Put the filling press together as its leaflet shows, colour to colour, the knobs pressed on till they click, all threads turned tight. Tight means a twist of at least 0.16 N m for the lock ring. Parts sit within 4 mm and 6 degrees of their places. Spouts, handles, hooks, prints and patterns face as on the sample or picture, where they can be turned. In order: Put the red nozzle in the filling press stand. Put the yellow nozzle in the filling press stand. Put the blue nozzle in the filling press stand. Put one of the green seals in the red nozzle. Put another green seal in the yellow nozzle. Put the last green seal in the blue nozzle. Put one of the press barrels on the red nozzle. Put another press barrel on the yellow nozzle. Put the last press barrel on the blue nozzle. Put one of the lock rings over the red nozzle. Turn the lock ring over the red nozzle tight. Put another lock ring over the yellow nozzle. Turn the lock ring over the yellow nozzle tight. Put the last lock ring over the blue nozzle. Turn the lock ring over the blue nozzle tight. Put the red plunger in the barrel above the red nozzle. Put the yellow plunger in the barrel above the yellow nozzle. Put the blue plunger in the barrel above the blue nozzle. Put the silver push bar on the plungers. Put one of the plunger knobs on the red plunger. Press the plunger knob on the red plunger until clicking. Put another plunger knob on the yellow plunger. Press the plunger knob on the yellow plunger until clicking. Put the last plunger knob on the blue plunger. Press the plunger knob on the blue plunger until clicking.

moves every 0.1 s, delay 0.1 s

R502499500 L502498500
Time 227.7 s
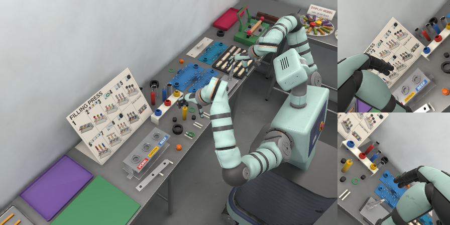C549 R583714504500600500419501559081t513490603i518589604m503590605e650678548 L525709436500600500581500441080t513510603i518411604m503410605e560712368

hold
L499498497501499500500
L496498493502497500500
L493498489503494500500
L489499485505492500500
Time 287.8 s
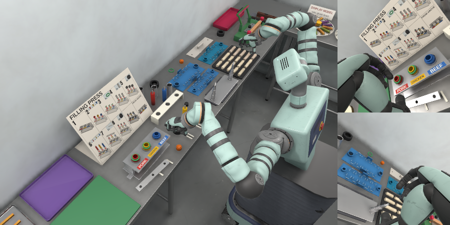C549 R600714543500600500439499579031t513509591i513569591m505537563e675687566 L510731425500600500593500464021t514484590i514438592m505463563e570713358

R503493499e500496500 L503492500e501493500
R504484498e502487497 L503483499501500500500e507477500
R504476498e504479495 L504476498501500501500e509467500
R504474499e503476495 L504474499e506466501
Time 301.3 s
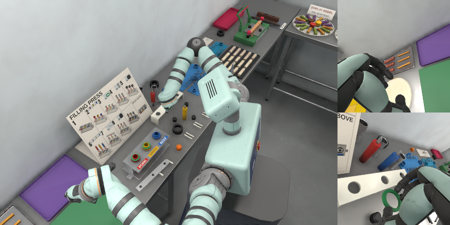C549 R499771494500600502509498600018t513518590i514560591m505537561e533697526 L434717344500600500600500490021t514484590i514438592m505463563e515690298

R485493451
R485493451
R487494455
R488496460e479506467
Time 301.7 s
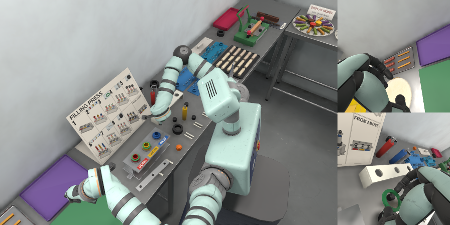C549 R492768472501600501509498600018t513518590i514560591m505537561e518697509 L434717344500600500600500490021t514484590i514438592m505463563e515690298

R490499467
R493503475
R497507486
R500509496
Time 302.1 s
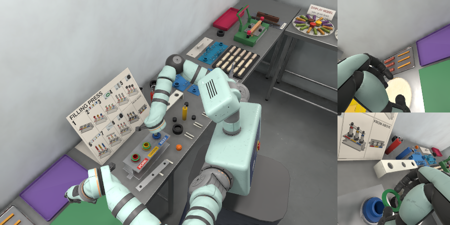C549 R487768456501600501509499600018t513518590i514560591m505537561e510699495 L434717344500600500600500490021t514484590i514438592m505463563e515689298

R501506500
hold
R501499501
hold
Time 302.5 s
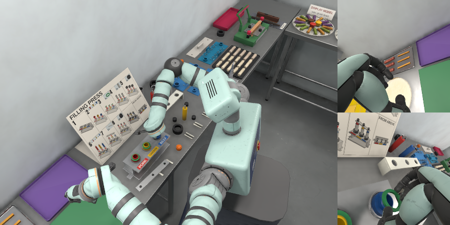C549 R487771455500600501509499600018t513518590i514560591m505537561e509701494 L434717344500600500600500490021t514484590i514438592m505463563e515689298

hold
hold
R502499502
hold
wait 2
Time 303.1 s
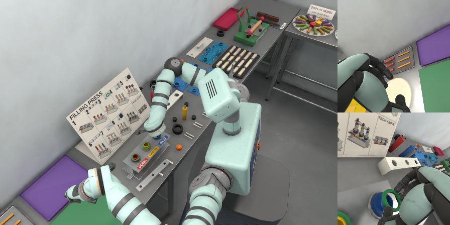C549 R487771455500600501509499600018t513518590i514560591m505537561e509701495 L434717344500600500600500490021t514484590i514438592m505463563e515689298

R501502501497501501500
R501505502494501502500
R501505502
R501504501
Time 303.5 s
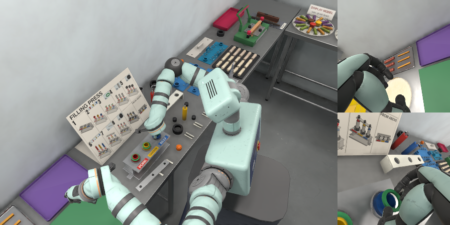C549 R487773456499600496510504599018t513518590i514560591m505537561e509703497 L434717344500600500600500490021t514484590i514438592m505463563e515689298

R501503500
R502501500
R502500500
hold
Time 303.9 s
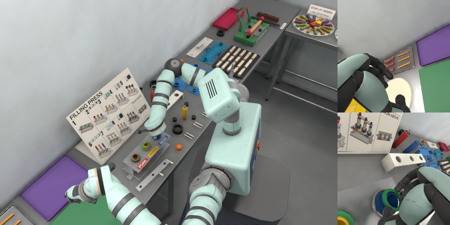C549 R487775456499600496510504599018t513518590i514561591m505537561e509705498 L434717344500600500600500490021t514484590i514438592m505463563e515689298

hold
hold
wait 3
R501499500
hold
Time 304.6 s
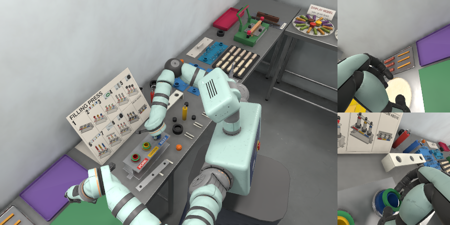C549 R487775456499600496510504599018t513518590i514561591m505537561e509705498 L434717344500600500600500490021t514484590i514438592m505463563e515689298

hold
R501499500499501500500
R501499500499503500500i500499500
R502499500500503501500i500501500
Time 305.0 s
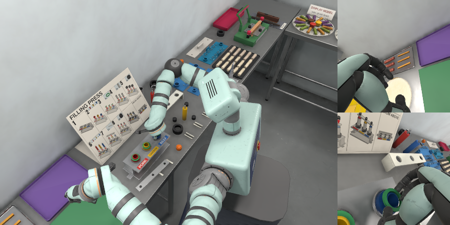C549 R487775455499600495511505599019t513518590i514561591m505537561e509705498 L434717344500600500600500490021t514484590i514438592m505463563e515689298

Rt500498500i500501500
Rt500497500i500502500
R501498501t500497500i500502500
R501491501t498495500i499506500
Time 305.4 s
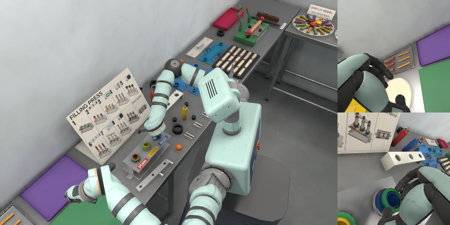C549 R487775455498600495513505599021t513516590i514563591m505537561e509705498 L434717344500600500600500490021t514484590i514438592m505463563e515689298

R501484501t498495501m500500501
R502481501t499496500
R502482500t501498500
R501488500
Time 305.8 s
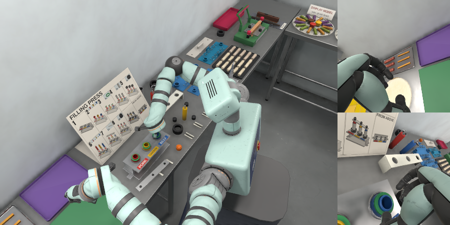C549 R487770456498600495513505599029t512511591i513569591m505537562e510701498 L434717344500600500600500490021t514484590i514438592m505463563e515689298

hold
hold
hold
Rt500499501i500501502m500500501
Rt501496506i501505508m499501510
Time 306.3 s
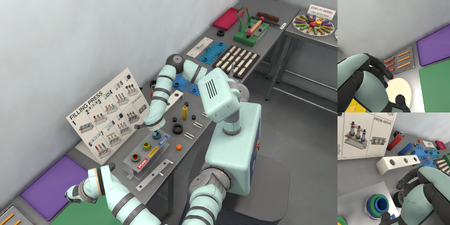C549 R487767455498600495513505599030t513510591i513569591m505537562e511699498 L434717344500600500600500490021t514484590i514438592m505463563e515689298

Rt501490511i502513512m499511529
Rt500484511i504517510m499537540
Rt500485507i506513505m501549531
Rt501490502i503505501m501540514
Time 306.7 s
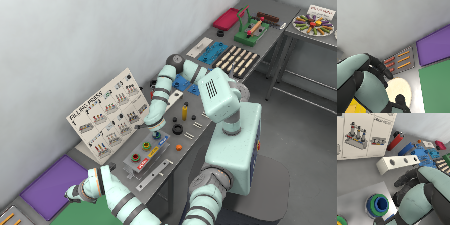C549 R487767455498600495513505599053t514500602i514583604m504547592e511699498 L434717344500600500600500490021t514484590i514438592m505463563e515689298

Rt499496500i503501500m501523502
Rt499498499
Rt499499500m500504499
R502498506500498500500t499509501i501494501m500494499
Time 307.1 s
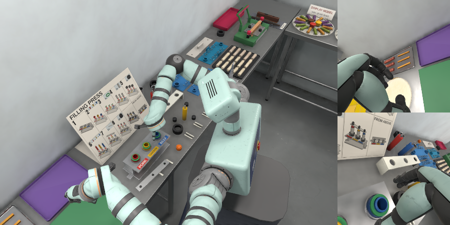C549 R487767455498600495513505599081t513490603i519589604m505589606e511699498 L434717344500600500600500490021t514484590i514438592m505463563e515689298

R502499515500496500500t500515501i501489501m500488499e505502512
R502499526500492500500t500515501i500488501m500488500
R502499537501489500500t500512500i500489500m500488500
R502499545501487500500t500505500i500489500m500488500
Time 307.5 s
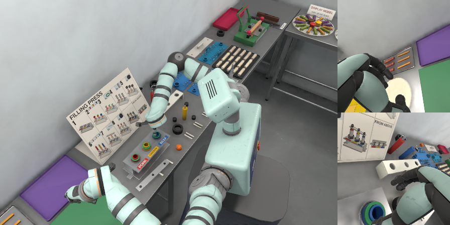C549 R487767461498600495506505600064t513503605i520579606m505579605e514699504 L434717344500600500600500490021t514484590i514438592m505463563e515690298

R502499550501485500500t500506500i500491500m500493500
R502499552501484500500t500505500i500496500m500495500
R500499552501484500500t500502500i500500499m500499500
R496499552502484500500t500504500i500499500m500498500
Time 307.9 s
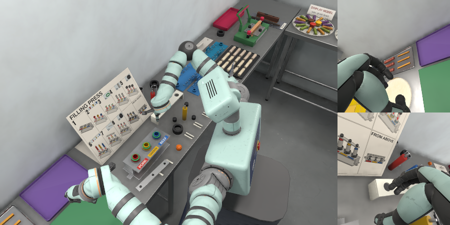C549 R487767483499600496484504599045t513510605i520568606m505569605e527695520 L434717344500600500600500490021t514484590i514438592m505463563e515689298

R492499552502484500500t500499500m501500500e537507529
R488499551501483500500t500503500i500497500m500498500e536508525
R484499550501483500500t500501500i500499500e531510520
R480499548501484501500t500504500i500498500m500498500e523510514
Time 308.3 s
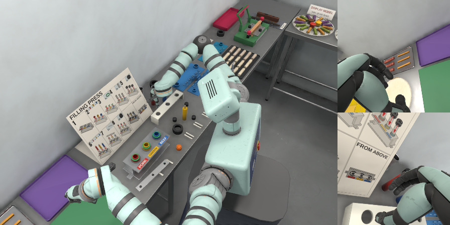C549 R483767505501600497460503591042t513512605i520567606m506567605e544697533 L434717344500600500600500490021t514484590i514438592m505463563e515690298

R476499546501484501500t500499500i500501500m500499500
R473499544501485501500t500499500i500501500
R471499543501486501500i500501500m500501500
R472500541501487502500
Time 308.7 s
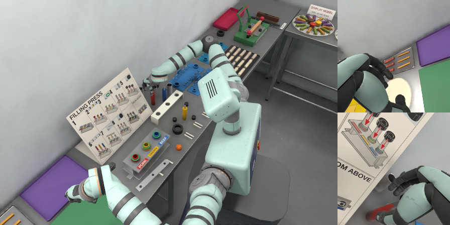C549 R473768526502600498439502579040t513513605i520566605m505566605e553701538 L434717344500600500600500490021t514484590i514438592m505463563e515690298

R475502537501488502500
R481504528501489501500
R488504516500490501500
R493505507500491501500
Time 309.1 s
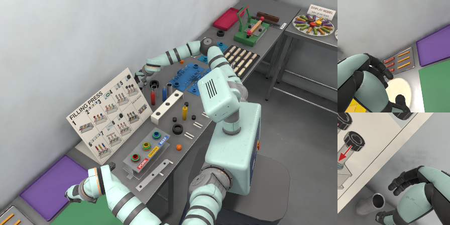C549 R462769542501600500425501566041t513513605i520566605m505566605e551705539 L434717345500600500600500490021t514484590i514438592m505463563e515690298

R498509502500494501500
R500507500500497501500
R501503499
hold
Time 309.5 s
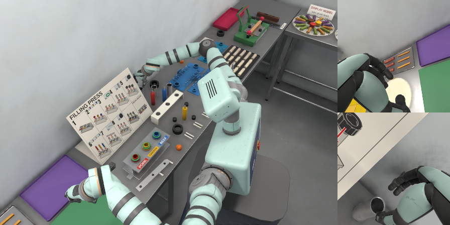C549 R460773544500600500419500558041t513513605i520566605m505567605e551708539 L434717344500600500600500490021t514484590i514438592m505463563e516690298

hold
R501498500
hold
R501500500
R501508501
R501517501
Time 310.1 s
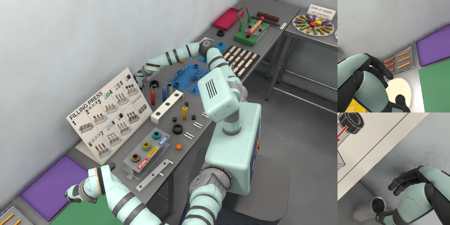C549 R460773544500600500419500558041t513513605i520566605m505567605e551708539 L434717344500600500600500490021t514484590i514438592m505463563e515690298

R501522501
R501521500500499500500
R501515500
R501509500
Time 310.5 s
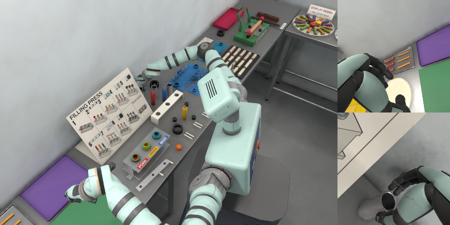C549 R460782545500600500418500558041t513513605i520566605m505567605e549712540 L434717344500600500600500490021t514484590i514438592m505463563e515690298

hold
hold
hold
hold
Rt500503500i500497500m500497500
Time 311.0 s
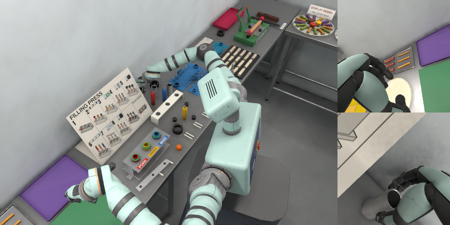C549 R460785545500600500418500558041t513513605i520566605m505567605e549714540 L434717344500600500600500490021t514484590i514438592m505463563e516690298

Rt500505500i500495500m500495500
Rt500505500i500495500m500495500
Rt500505500i500495500m500495500
Rt500501500i500499500m500499500
Rt500505499i500497499m500498499
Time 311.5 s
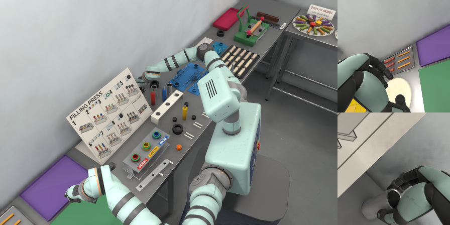C549 R460785545500600500418500558030t513518605i520561606m505561605e549714540 L434717344500600500600500490021t514484590i514438592m505463563e515690298

Rt500510498i500495499m500496499
Rt501513497i499493499m500494499
Rm500494499
Rt501513497i499493499m500493498
hold
Ri499493498
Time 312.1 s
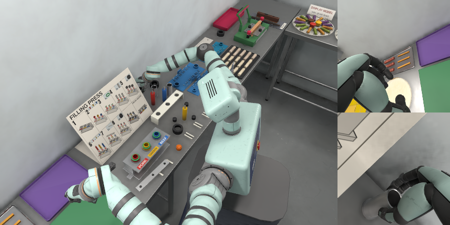C549 R460785545500600500418500558027t513520604i520559605m505559605e549714540 L434717344500600500600500490021t514484590i514438592m505463563e516690298

hold
R501497500
R501489500
R501478499
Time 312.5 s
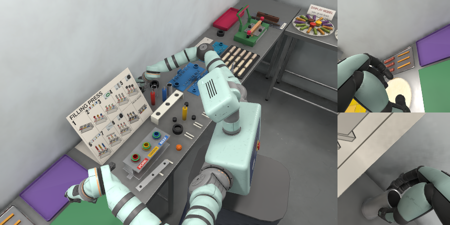C549 R460784545500600500418500558027t513520604i520559605m505559605e549713540 L434717345500600500600500490021t514484590i514438592m505463563e515690298

R501466499
R502457499
R504451495
R507450490
